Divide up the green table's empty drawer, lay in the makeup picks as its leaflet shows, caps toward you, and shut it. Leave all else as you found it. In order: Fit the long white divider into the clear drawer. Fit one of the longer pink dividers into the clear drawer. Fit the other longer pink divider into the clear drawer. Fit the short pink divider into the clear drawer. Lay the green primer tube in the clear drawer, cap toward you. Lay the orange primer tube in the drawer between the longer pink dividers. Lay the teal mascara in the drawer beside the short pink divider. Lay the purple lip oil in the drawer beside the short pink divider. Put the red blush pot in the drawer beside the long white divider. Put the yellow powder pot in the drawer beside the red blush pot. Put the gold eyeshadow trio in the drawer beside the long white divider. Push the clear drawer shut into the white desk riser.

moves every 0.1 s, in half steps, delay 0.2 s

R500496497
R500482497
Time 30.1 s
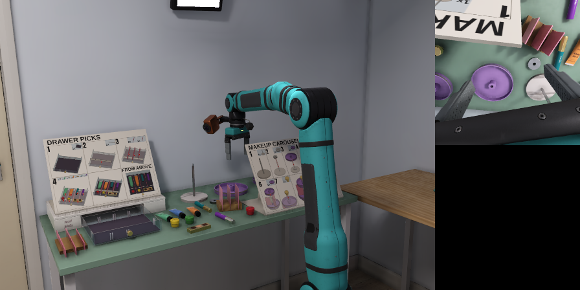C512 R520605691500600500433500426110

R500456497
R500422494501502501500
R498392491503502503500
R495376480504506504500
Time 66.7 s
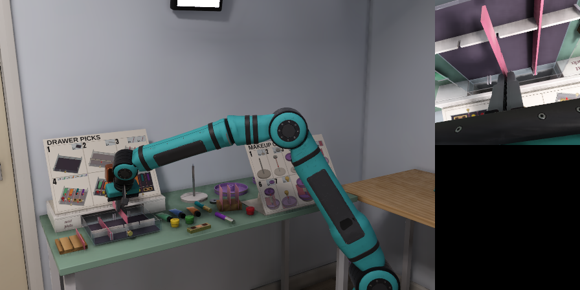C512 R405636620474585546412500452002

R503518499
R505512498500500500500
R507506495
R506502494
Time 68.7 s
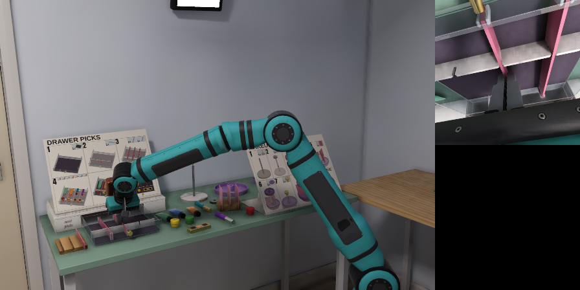C512 R406649620477587543412501452002

hold
R502496501
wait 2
R503474499
R503452499
R503426499
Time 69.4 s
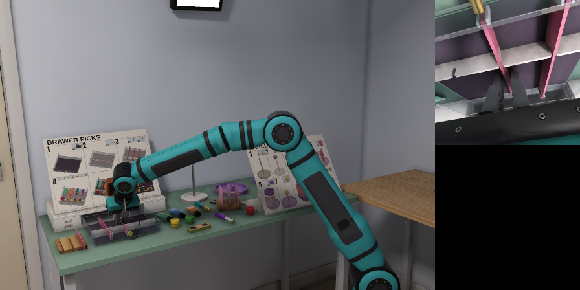C512 R406649620477587543412501452013

R499416493
R483424464
R466436429
R450452400
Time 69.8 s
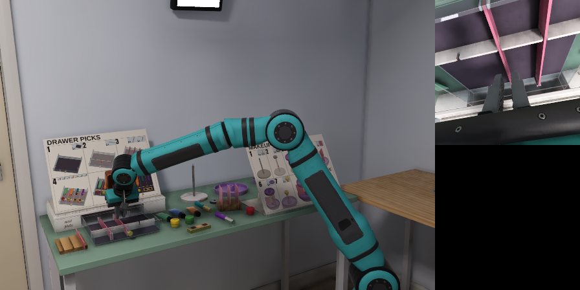C512 R406640620477587543412501452013

R442460384500500500509
R439466378
R438466378
R441472382499500502500
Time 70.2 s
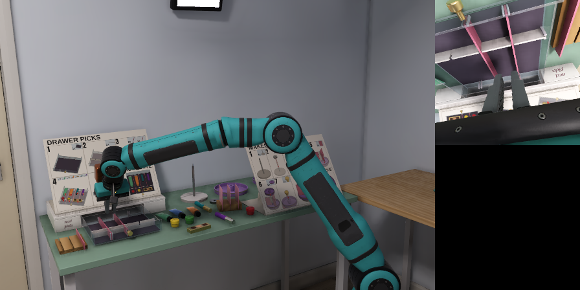C512 R399632606478587543412501453017

R446474389
R456480408
R467484430
R480488457
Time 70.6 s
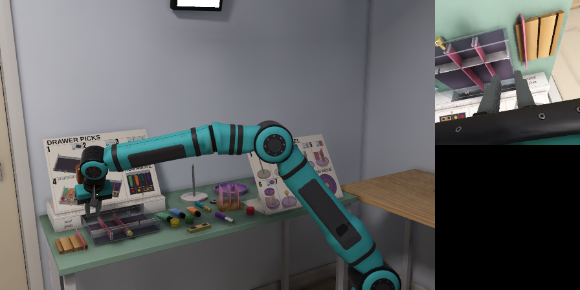C512 R389627587477587543412501453022

hold
hold
hold
hold
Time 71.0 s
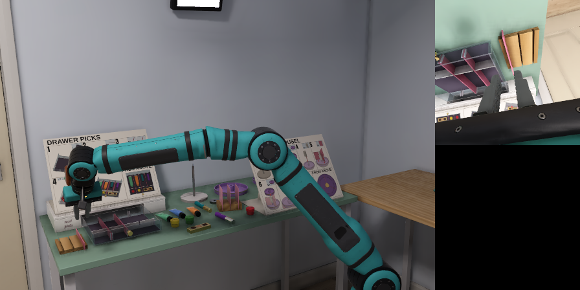C512 R384626578477587543412500453022

R494514515
R485536533
R476564548500498500500
R473582554
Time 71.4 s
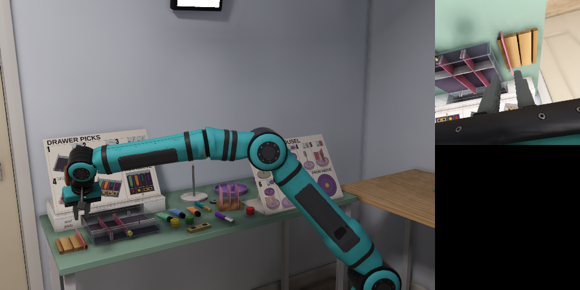C512 R383627579477587543412500452022

R476588548
R481586540
R489572524
R496558511
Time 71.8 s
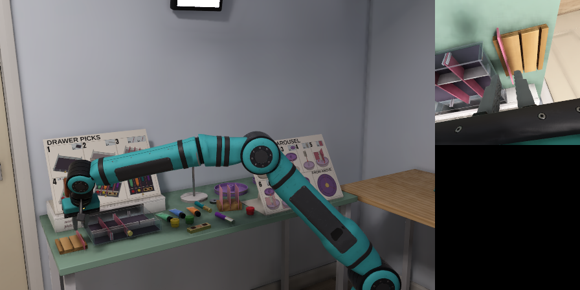C512 R379640587477588543412500452022

R500536504
hold
hold
hold
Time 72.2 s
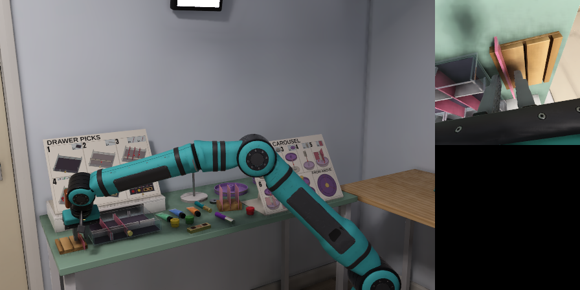C512 R378649589477587543412500452022

hold
R504498500500500500478
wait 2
R502496501
hold
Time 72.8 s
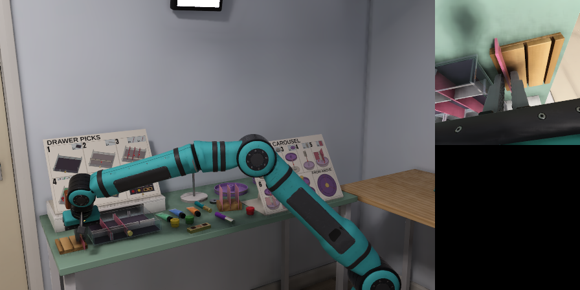C512 R378650589477587543412500452002

hold
R503472499
R505446503
R517416514
R534404530
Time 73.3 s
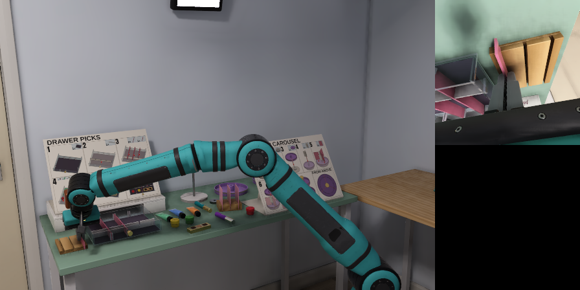C512 R378648589477587543412500452002

R559414555
R582434579
R598458595
R606478602
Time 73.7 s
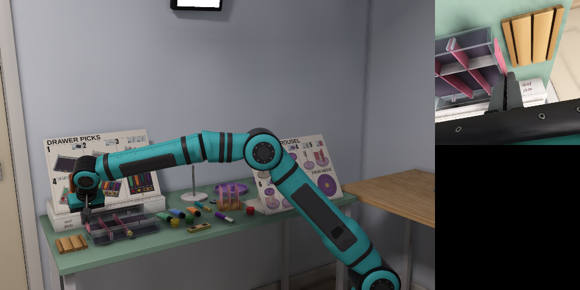C512 R383635595477587543412500452002

R609492604500502500500
R609502604
R607510600
R601518594
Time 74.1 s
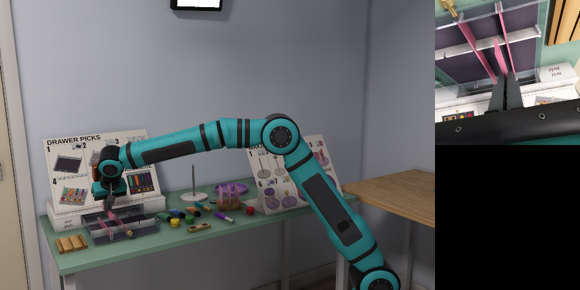C512 R399632611477587542412500452002

R583522577
R561522559
R538514534
hold
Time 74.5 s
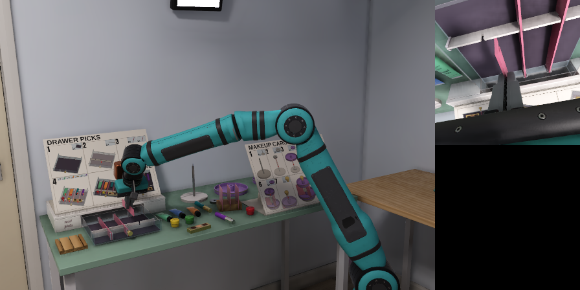C512 R414635625477587542412500452002

hold
R505496503
hold
hold
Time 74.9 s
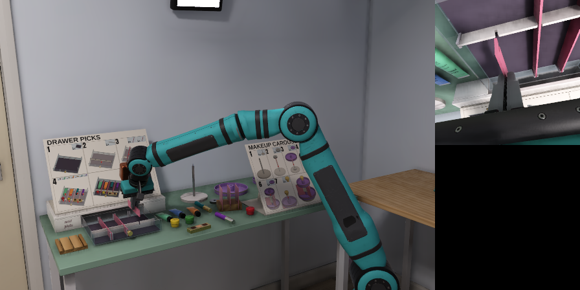C512 R418637628477587543412500452002

hold
R500504500
R500512500
R500518500498500499500
R502518501
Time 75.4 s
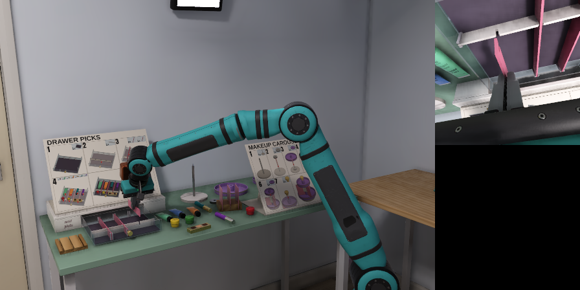C512 R418637629477587543412500452002

R501514503
R500512504
R500512504
R501514503
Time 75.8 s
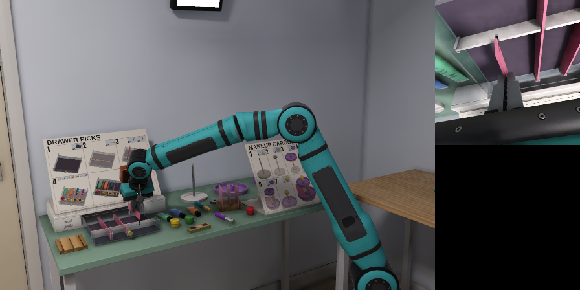C512 R417640629478588542412500452002

R504516502
R503518499
R503522499
R503524499
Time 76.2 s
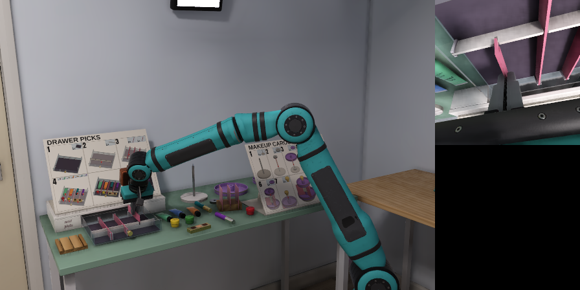C512 R417643629477588542412500452002

R503524499
R503520499
R503514499
hold
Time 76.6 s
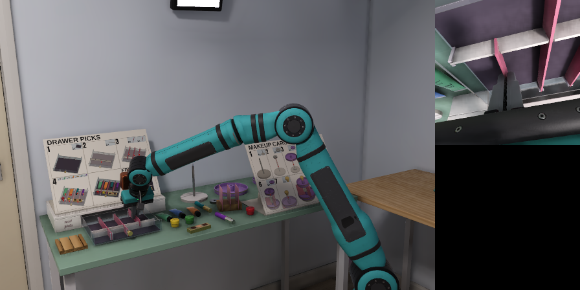C512 R417647629478588542412500452002

hold
hold
R502498501498500499511
hold
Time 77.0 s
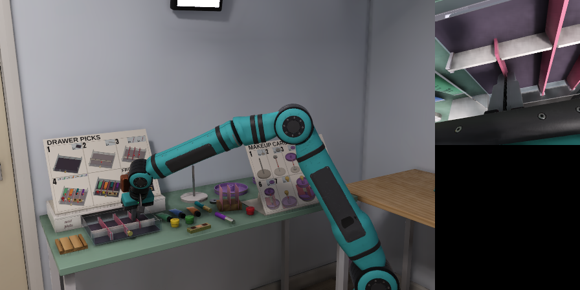C512 R417649629477588543412500452002

hold
hold
hold
hold
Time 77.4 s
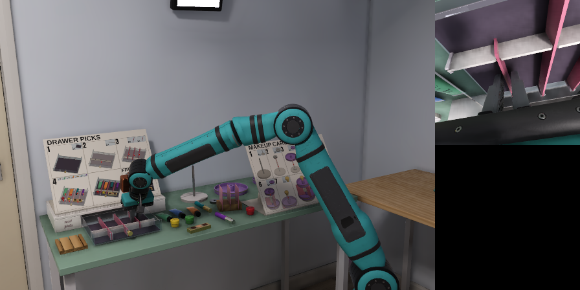C512 R417649629477588542412500452013

R503474499
R503452499
R504426500
R513416500
R549428497500498500500
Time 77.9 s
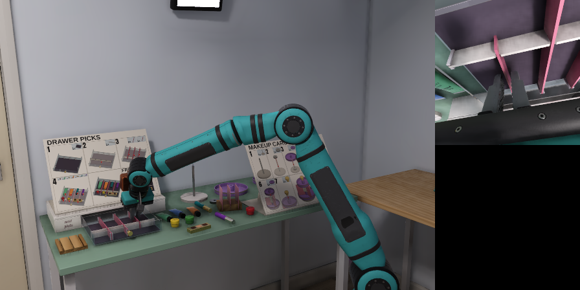C512 R417646629478588542412500452013

R591446492498496499500
R625464489498494499500
R638472487498494499533
R638478488497494498500
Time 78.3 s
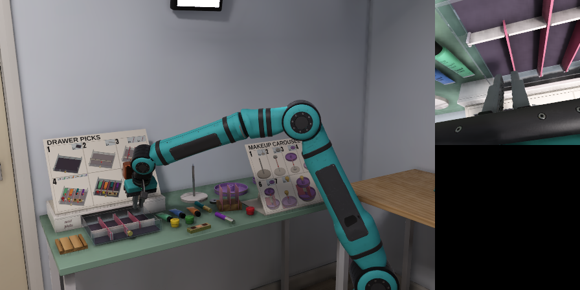C512 R423636629477588542413500451013

R629484489497494498500
R610488491
R584490492498496499500
R553494495
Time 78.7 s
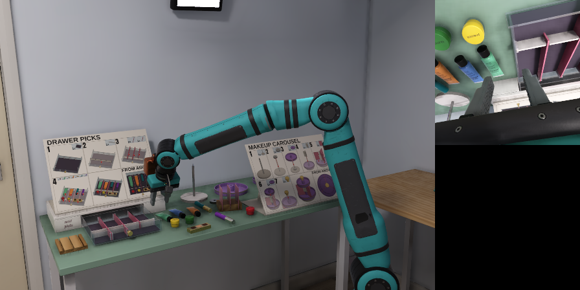C512 R444632627476589540414500448046

hold
hold
hold
hold
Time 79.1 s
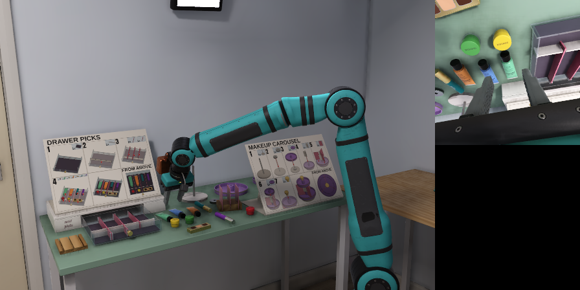C512 R454631626476589539415500447046

R493510519
R482528536
R469552556498500499500
R462568564
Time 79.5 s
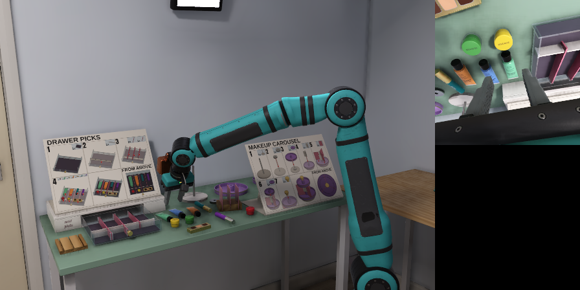C512 R454632627476589538415500447046

R465578560
R474578550
R484568530
R493554515
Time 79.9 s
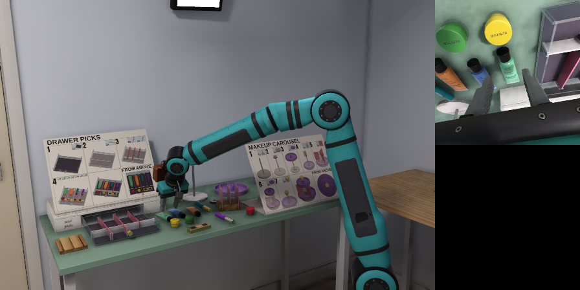C512 R448643636477590538415500447046

R499534506
hold
hold
hold
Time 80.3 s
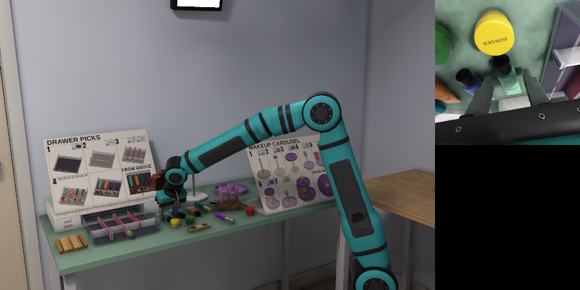C512 R447652639477590538415500447046

hold
R503498499500500500479
hold
hold
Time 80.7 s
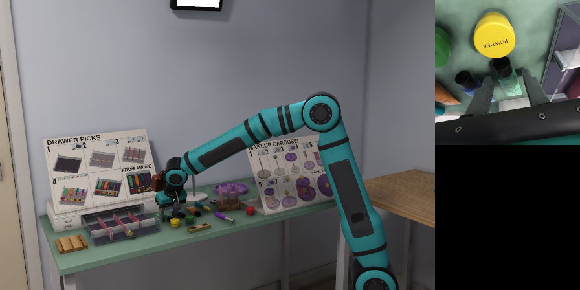C512 R447652639477590538415500447044

R503498499500500500496
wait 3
R502474501
R500448500
R485414493
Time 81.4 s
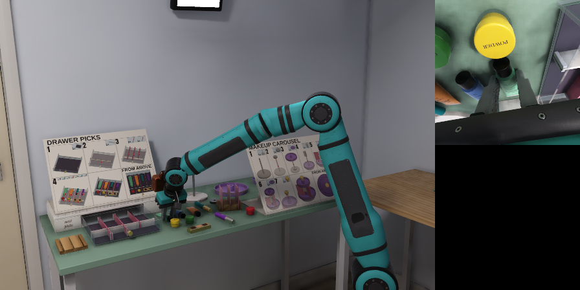C512 R447652639477590538415500447027

R466398483
R433404468502502501500
R404422457
R381450445502504501500
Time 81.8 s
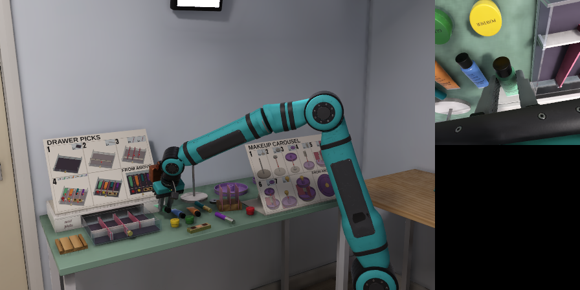C512 R443640638477590538415500447027

R371470439
R366486435501504503500
R366494436
R365502434499504502500
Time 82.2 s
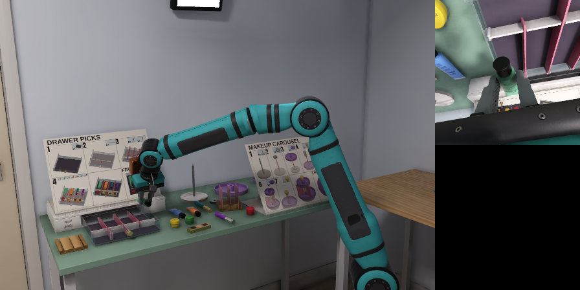C512 R425632629478589539414501449027

R366506435
R370514436500504500500
R379518442
R401520451
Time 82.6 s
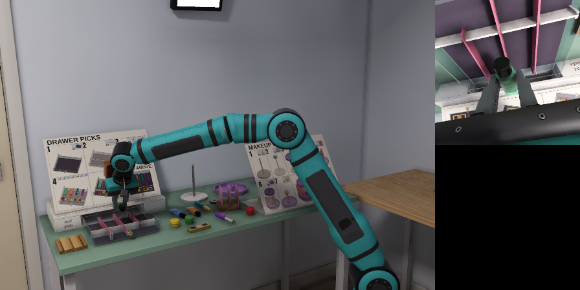C512 R403633619478589539413501451027

R426520463499502502500
R457512478
hold
R495500497
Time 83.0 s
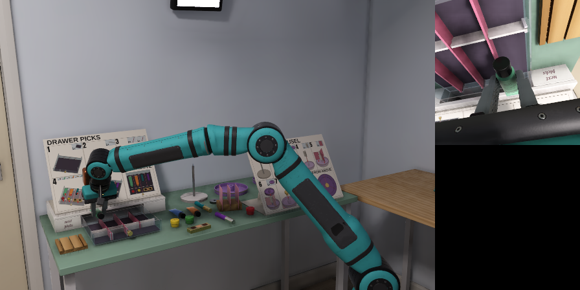C512 R387637611479589540412501452027

hold
hold
hold
R502516501
R502536501
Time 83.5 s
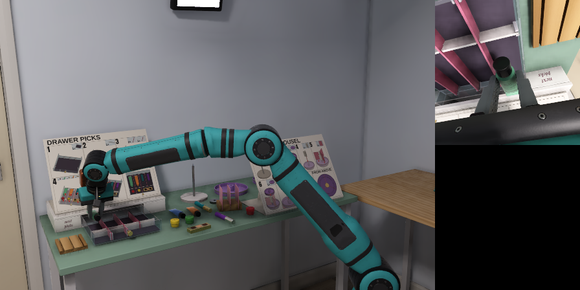C512 R385637610479589539412500452027

R502552501
R504554502
R504548500
R504540500
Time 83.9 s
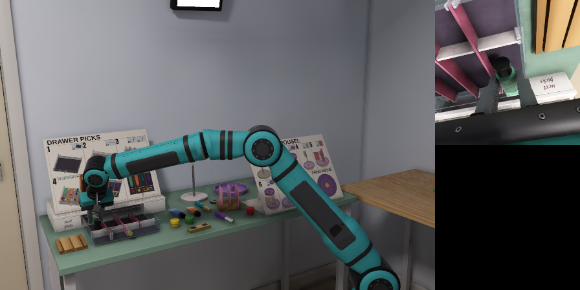C512 R385643611479589539412500452027

R503526499
hold
hold
hold
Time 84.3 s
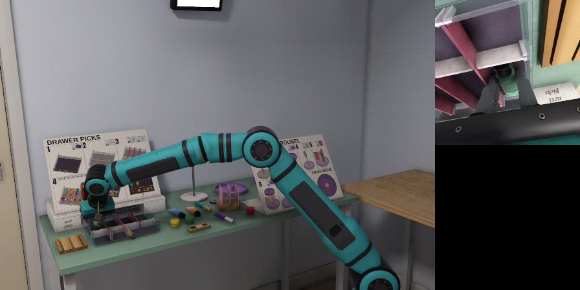C512 R385650611479589539412500452027

R503498499502500501510
R503498499500500500503
hold
hold
